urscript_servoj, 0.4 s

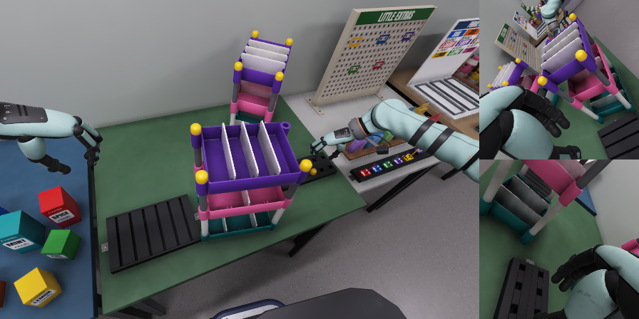R joints 45 50 -47 73 117 -69 -40, 520 -239 905, 0 2 -100, 30 95 2, 37, tips 13 14 104, 18 64 105, 4 64 105. L joints 26 65 7 108 137 -115 6, 402 337 1139, 0 0 -100, -42 91 0, 21, tips 13 -22 104, 18 -56 105, 3 -56 105. Torso joints 338. Base. Camera 154 175 1437, 58 -22 -79, -22 -97 11
servoj([0.7893, 0.8764, -0.8161, 1.2664, 2.0484, -1.2065, -0.7065]) # right
rq_move(137) # right
set_thumb([0.013, 0.014, 0.104]) # right
set_index([0.018, 0.064, 0.105]) # right
set_middle([0.004, 0.064, 0.105]) # right
servoj([0.4490, 1.1386, 0.1147, 1.8847, 2.3851, -2.0092, 0.0973]) # left
rq_move(188) # left
set_thumb([0.013, -0.022, 0.104]) # left
set_index([0.018, -0.056, 0.105]) # left
set_middle([0.003, -0.056, 0.105]) # left
set_torso([0.338])
set_base([0.000, 0.000, 0.0000])

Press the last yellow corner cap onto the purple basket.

servoj([0.7725, 0.6824, -0.7765, 0.8702, 2.0355, -1.1767, -0.9937]) # right
set_middle([0.003, 0.064, 0.105]) # right
servoj([0.4479, 1.1387, 0.1156, 1.8851, 2.3855, -2.0092, 0.0969]) # left
set_thumb([0.012, -0.022, 0.104]) # left
set_base([0.000, 0.000, 0.0001])
